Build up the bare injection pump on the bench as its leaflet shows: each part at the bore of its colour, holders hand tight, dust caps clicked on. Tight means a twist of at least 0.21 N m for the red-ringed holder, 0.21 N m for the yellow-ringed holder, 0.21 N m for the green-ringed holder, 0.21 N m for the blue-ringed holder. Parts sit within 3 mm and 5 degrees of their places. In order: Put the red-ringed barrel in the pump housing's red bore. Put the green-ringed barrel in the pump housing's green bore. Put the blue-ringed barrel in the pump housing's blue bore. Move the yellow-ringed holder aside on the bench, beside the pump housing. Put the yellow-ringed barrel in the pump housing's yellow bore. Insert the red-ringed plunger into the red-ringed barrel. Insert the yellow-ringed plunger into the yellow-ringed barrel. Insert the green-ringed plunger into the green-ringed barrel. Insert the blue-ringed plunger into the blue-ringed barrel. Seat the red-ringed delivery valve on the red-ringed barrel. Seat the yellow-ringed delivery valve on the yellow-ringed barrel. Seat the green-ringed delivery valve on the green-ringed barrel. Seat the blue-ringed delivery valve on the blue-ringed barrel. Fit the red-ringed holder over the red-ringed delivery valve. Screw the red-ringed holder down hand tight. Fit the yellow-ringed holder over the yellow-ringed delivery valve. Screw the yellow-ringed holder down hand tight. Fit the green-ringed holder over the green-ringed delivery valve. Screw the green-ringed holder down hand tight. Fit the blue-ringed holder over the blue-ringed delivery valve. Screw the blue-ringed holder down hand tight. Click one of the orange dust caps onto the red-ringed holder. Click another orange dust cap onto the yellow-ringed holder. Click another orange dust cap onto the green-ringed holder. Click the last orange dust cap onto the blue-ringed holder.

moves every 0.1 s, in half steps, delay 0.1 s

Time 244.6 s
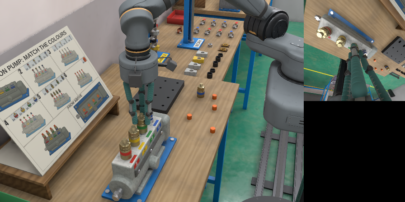C534 R487646442500600500433499574026e537551469

R502500501498610499500e502514505
R502500501498610499500
R502500501498610499500
R502500501500612500500
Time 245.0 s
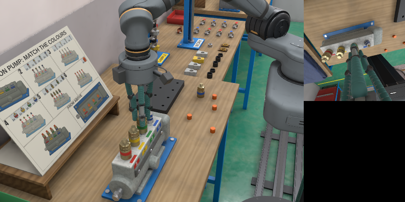C534 R487646443500600500498500600026e537553469

R502500501500612500500
R502500501500612500500
R502500501500610500500
R502500501500610500500
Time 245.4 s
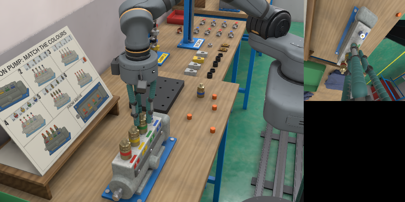C534 R487646443500600500573500568026e538554469

R500500500500610500500e503512503
R500500500500612500500
R502500501500612500500
R500500500500610500500
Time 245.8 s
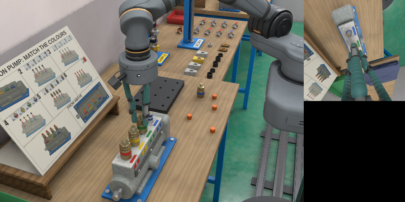C534 R487646443500600500598500482026e538557469

R500500500500610500500
R500500500500608500500
R500500500500598500500
R500500500500582500500e508514503
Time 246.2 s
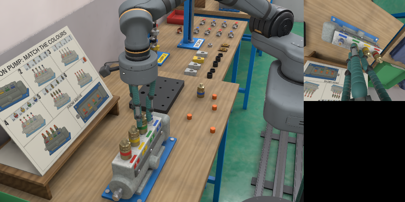C534 R487646443500600500563500423026e538558469

R500500500500550500500
hold
hold
hold
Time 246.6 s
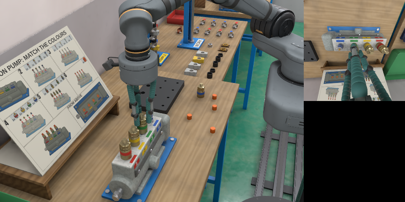C534 R487646443500600500537500407026e538560470

R500500500500500500515
R500500500500500500511
hold
hold
hold
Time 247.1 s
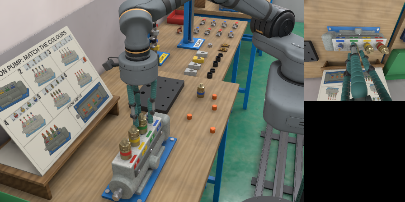C534 R487646443500600500537500407037e538560470

hold
R500500500500474500500
R500500500500430500500
R500500500500400500500
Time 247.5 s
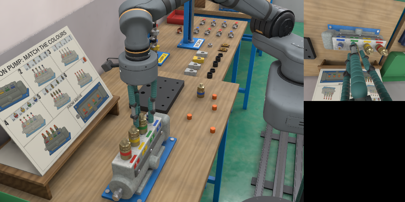C534 R487646443500600500550500414037e538559470

R500500500500392500500
R502500501500390500500
R500500500500388500500
R500500500500390500500
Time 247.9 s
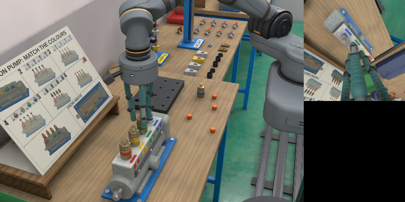C534 R488646443500600500597500477037e538557469

R500500500500388500500e501498503
R500500500500390500500
R502500501500390500500
R500500500500390500500
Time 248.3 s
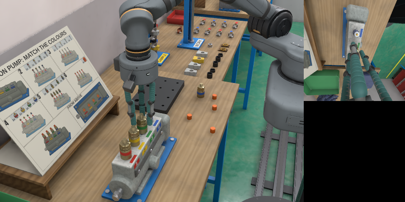C534 R487646443500600500582500557037e538555469

R500500500500390500500
R500500500500390500500
R500498500500390500500
R500500500500388500500
